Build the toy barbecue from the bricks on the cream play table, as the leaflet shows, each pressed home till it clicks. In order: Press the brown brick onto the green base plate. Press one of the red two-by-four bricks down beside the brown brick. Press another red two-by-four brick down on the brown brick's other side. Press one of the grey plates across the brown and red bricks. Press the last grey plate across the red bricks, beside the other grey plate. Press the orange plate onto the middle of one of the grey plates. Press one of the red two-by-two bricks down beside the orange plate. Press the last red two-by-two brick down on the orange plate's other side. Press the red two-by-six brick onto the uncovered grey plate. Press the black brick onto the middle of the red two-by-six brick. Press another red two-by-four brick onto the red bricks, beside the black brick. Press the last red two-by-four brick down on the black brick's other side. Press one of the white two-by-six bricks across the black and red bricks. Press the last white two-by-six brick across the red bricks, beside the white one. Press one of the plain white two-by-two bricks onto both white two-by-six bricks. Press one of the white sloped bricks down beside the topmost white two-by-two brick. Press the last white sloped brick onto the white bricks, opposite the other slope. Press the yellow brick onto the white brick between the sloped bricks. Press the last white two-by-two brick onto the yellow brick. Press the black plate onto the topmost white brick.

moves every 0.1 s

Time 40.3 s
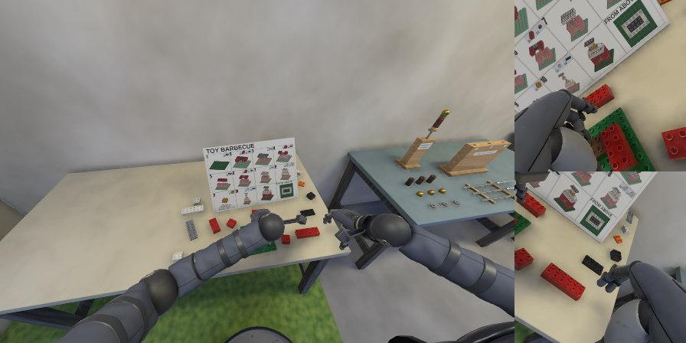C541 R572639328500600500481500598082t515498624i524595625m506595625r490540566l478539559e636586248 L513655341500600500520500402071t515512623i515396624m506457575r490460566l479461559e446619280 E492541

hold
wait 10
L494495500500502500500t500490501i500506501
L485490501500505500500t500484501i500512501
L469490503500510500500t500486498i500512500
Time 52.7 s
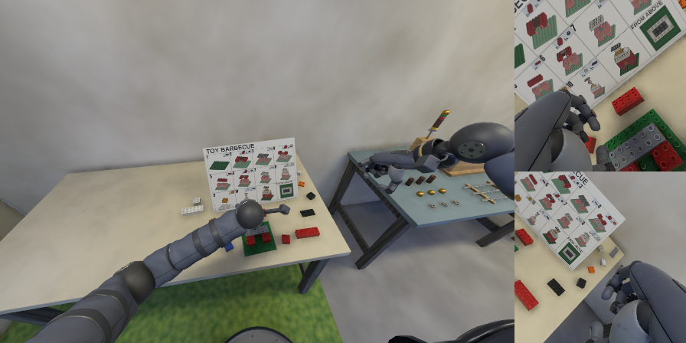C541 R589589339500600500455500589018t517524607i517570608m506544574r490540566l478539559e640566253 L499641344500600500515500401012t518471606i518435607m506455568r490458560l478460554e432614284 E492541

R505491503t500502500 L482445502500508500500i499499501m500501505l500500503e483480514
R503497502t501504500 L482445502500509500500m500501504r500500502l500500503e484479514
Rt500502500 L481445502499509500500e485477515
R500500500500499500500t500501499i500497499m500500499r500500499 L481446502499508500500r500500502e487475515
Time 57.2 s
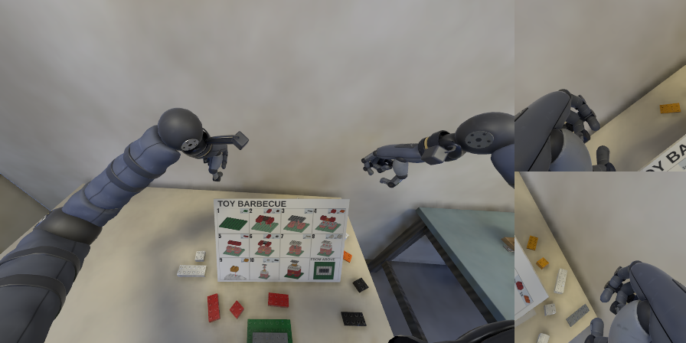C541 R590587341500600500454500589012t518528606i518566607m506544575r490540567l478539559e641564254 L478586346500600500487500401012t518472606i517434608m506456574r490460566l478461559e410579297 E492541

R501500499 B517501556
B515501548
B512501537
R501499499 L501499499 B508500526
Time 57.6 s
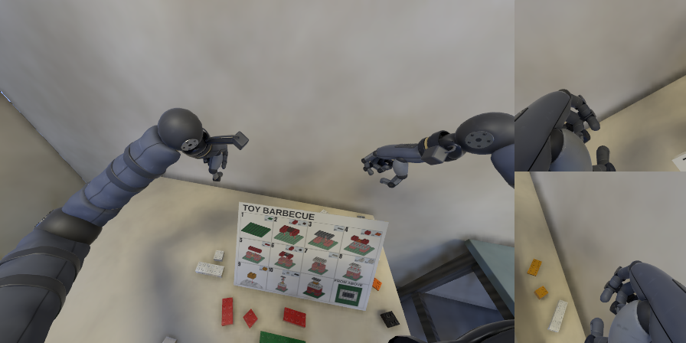C541 R590587340500600500454500589012t518528606i518566607m506544575r490540567l478539559e641564254 L478586346501600500487500401012t518472606i517434608m506456574r490460566l478461559e410579297 E492541

L502499499 B504500514
R503500497 L503499499
hold
hold
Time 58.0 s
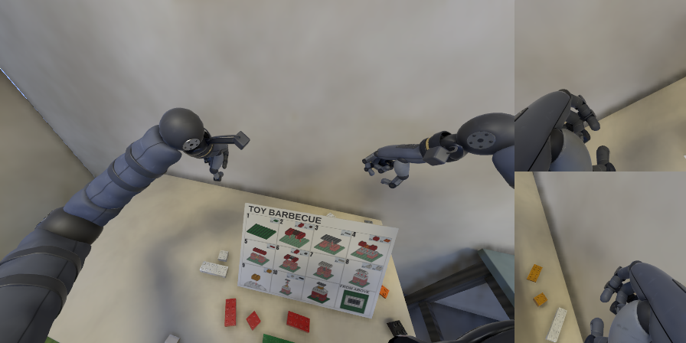C541 R591587340500600500454500589012t518528606i518566607m506544575r490540567l478539559e640565254 L479585346500600500487500401012t518472606i517434608m506456574r490460566l478461559e410579298 E492541

R499499501
hold
hold
hold
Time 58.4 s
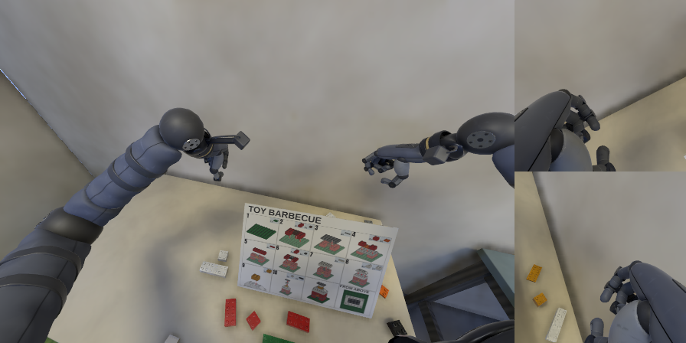C541 R591587340500600500454500589012t518528606i518566607m506544575r490540567l478539559e641564254 L479586346500600500487500401012t518472606i517434608m506456574r490460566l478461559e411579298 E492541

E499500
E486506
E459517
E428529
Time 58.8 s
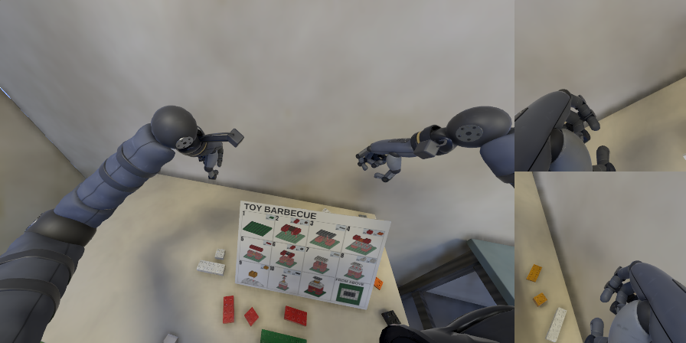C543 R584586346500600500449500586012t518528606i518566607m506544575r490540567l478539559e639564262 L472585345500600500493500400012t518472606i517434608m506456574r490460566l478461559e407579292 E489543

E407537
E406537
E427529
hold
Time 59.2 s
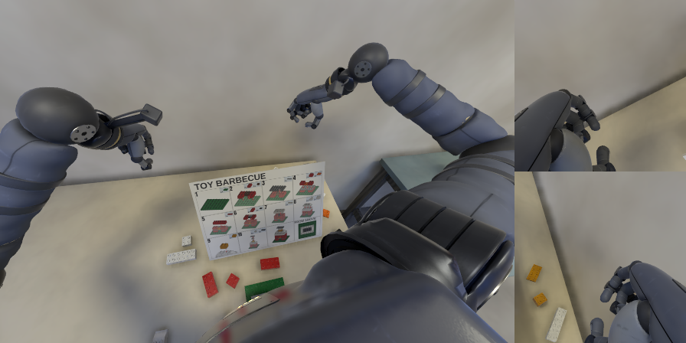C551 R536583369500600500420500560012t518528606i518566607m506544575r490540567l478539559e617561312 L432582326500600500531500405012t518472606i517434608m506456574r490460566l478461559e391576253 E467552

hold
hold
hold
hold
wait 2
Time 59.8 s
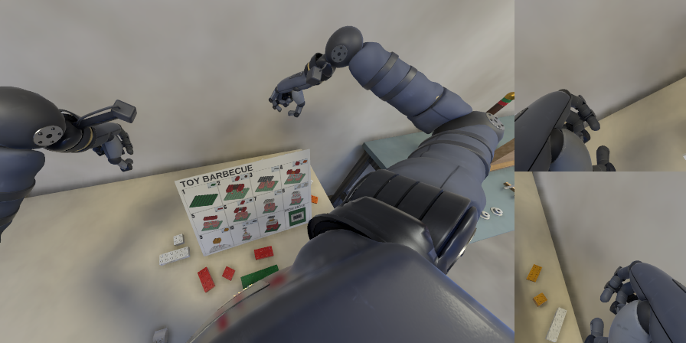C553 R527583371500600500417500555012t518528606i518566607m506544575r490540567l478539559e612561320 L426582322500600500537500407012t518472606i517434608m506456574r490460566l478461559e390576246 E463553

R504508503500498500500
R509519508500495500500
R515534513500490500500
R520546516500485500500
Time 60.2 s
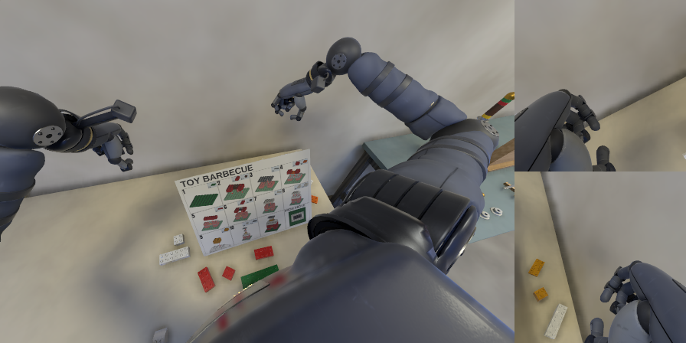C553 R530591374500600500412500548012t518528606i518566607m506544575r490540567l478539559e613565318 L426582322500600500537500407012t518472606i517434608m506456574r490460566l478461559e390576247 E463553

R521551517500482500500
R520550516500481500500
R516542513501483500500e498496504
R512533510501486500500e497489508
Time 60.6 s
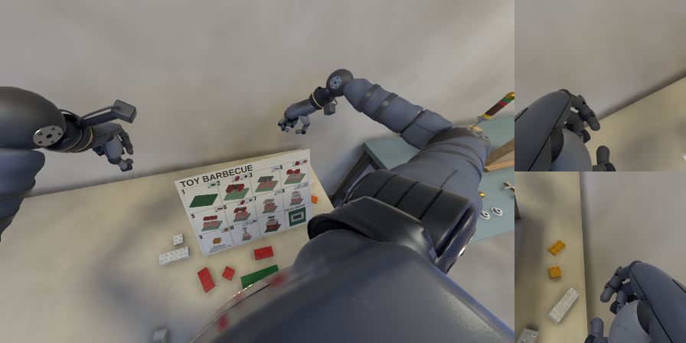C553 R539612381500600499403500523012t518528606i518566607m506544575r490540567l478539559e612568317 L426582322500600500537500407012t518472606i517434608m506456574r490460566l478461559e390576246 E463553

R510528509501487500500e496481511
R511527509501488500500e493493511
R512528510501489500500e490520507
R510529509500488500500e486536505
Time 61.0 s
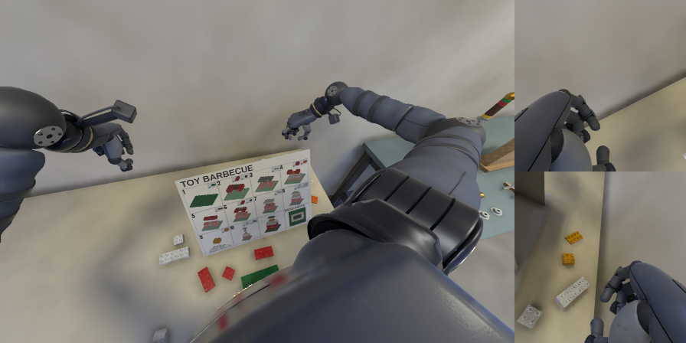C553 R544625385500600500400500504012t518528606i518566607m506544575r490540567l478539559e609567321 L426582322500600500537500407012t518472606i517434608m506456574r490460566l478461559e390576246 E463553

R510531509500488500500
R513537511501486500500
R516545513501484499500
R515545513500485499500
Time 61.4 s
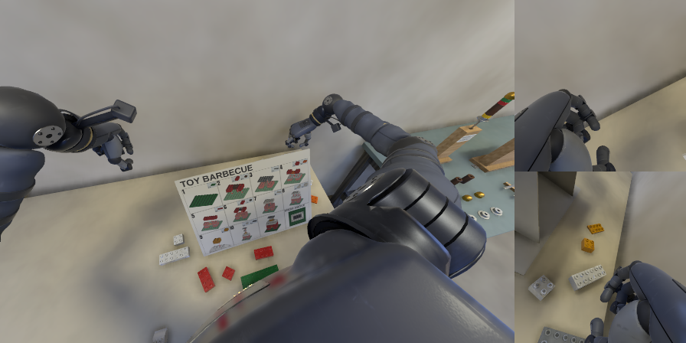C553 R550641390499600500401499483012t518528606i518566607m506544575r490540567l478539559e599583325 L426582322500600500537500407012t518472606i517434608m506456574r490460566l478461559e390576247 E463553

R513540511500488499500
R509530508500492499500
R506521505501495500500
R504513503501497500500
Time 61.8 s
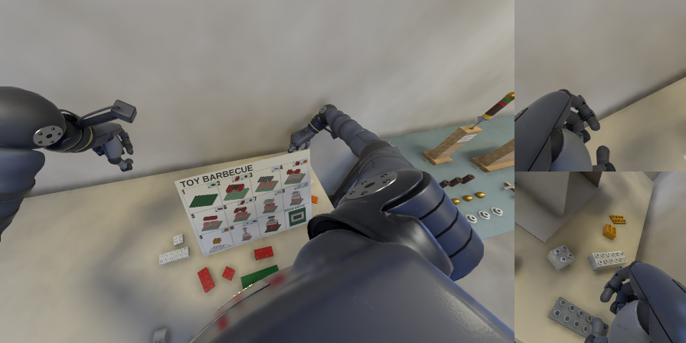C553 R554655394499600500405499470012t518528606i518566607m506544575r490540567l478539559e588590330 L426582322500600500537500407012t518472606i517434608m506456574r490460566l478461559e390576246 E463553

R503507501
hold
hold
hold
R500500500
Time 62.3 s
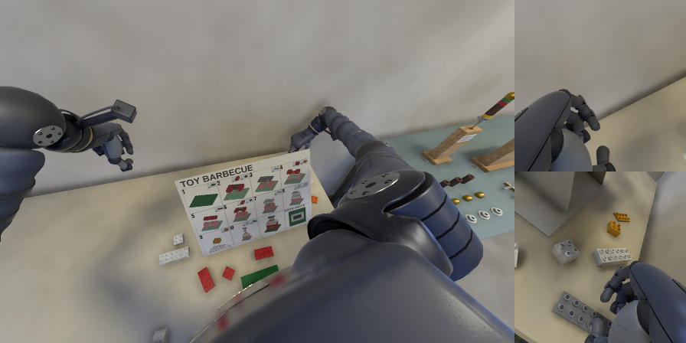C553 R555657394499600500405499469012t518528606i518566607m506544575r490540567l478539559e586591331 L426582322500600500537500407012t518472606i517434608m506456574r490460566l478461559e390576246 E463553

hold
R500505501500500499500
R501512501
R500516501
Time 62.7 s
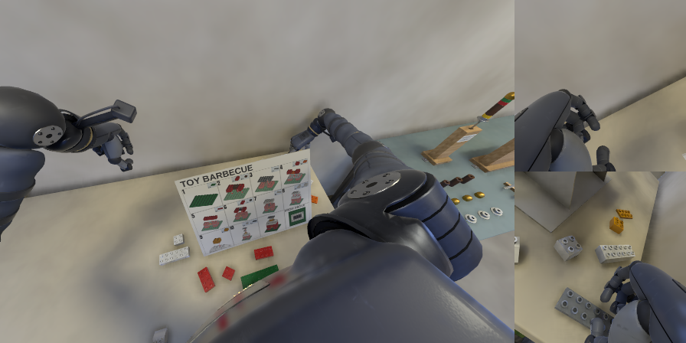C553 R555661394500600500405500469012t518528606i518566607m506544575r490540567l478539559e585591331 L426582322500600500537500407012t518472606i517434608m506456574r490460566l478461559e390576246 E463553

R500517500
R500513500
R500508500
R500503500
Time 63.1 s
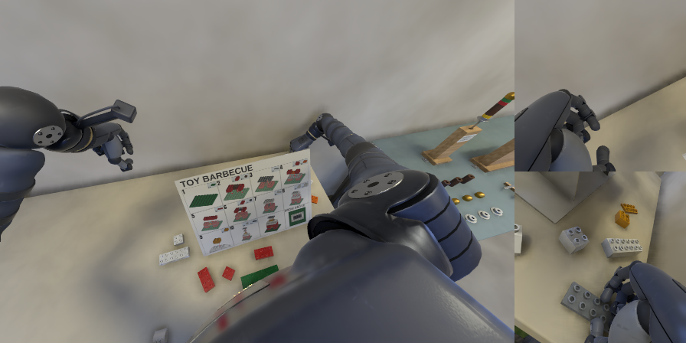C553 R555666395500600500405500469012t518528606i518565607m506544575r490540567l478539559e581593332 L426582322500600500537500407012t518472606i517434608m506456574r490460566l478461559e390576246 E463553

hold
hold
Rt500505500i500496501
hold
Ri500496500
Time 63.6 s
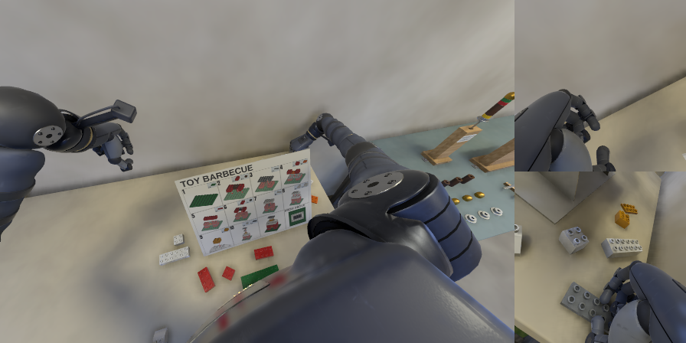C553 R555666395500600500405500469008t518530607i518563608m506544575r490540567l478539559e581593333 L426582322500600500537500407012t518472606i517434608m506456574r490460566l478461559e390576247 E463553

Rt500499500i500499500
Rt500501498i500497498m500500498r500500498l501500499
Rt500504497i501495497m500500497r500500497l501500497
R500501500i501495498m500500497r500500497
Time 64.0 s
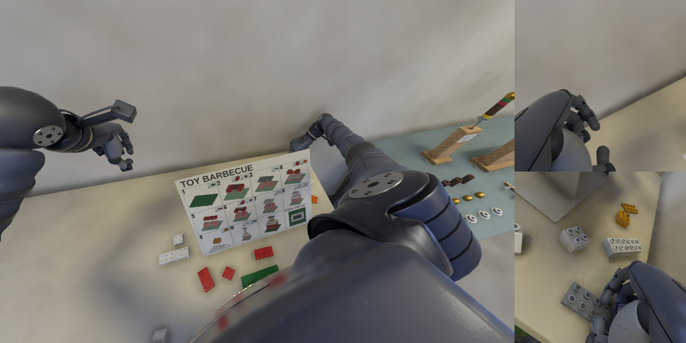C553 R555666395500600500405500469008t517530606i518562607m506544572r490540564l479539557e581593332 L426582322500600500537500407012t518472606i517434608m506456574r490460566l478461559e390576246 E463553

Rt501505498m500500497r500500497l501500497
Rm500500497r500500497
Rt500503499m500500497r500500497l500500498
Rt500504498m500500497r500500497l500500498
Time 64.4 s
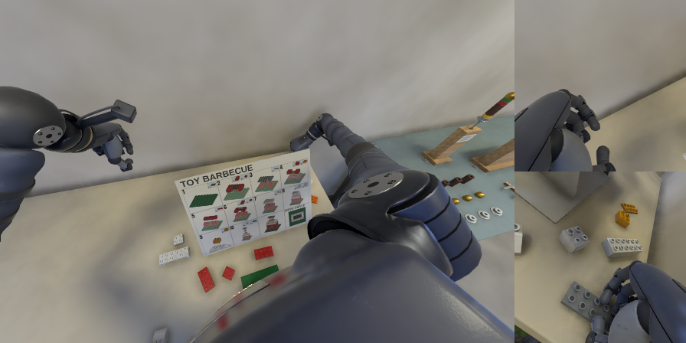C553 R555666395500600500405500469007t518531606i518563607m506544569r490540561l479540555e581593333 L426582322500600500537500407012t518472606i517434608m506456574r490460566l478461559e390576246 E463553

R500496500m500500497r500500497l500500498
R500484500i501495498m500500497r500501497l500501498
R501471498501503500500t500503499m500500497l500501498
R503464489500509500500t500501499i500497499m500501498l500501499e543482480
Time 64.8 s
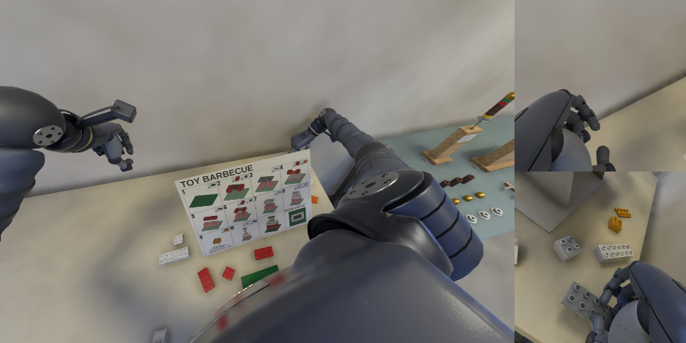C553 R555657394501600501404501472007t518531606i518563608m506544565r490541558l479540552e586591330 L426582322500600500537500407012t518472606i517434608m506456574r490460566l478461559e390576246 E463553

R505462480500515500500t500502499i500496499m500501500r499502500l500501500e555468476
R505470476500516501500t500503499l500500501
R503481477499515501500t500503498i501495498
R501490484499510501500t500504498
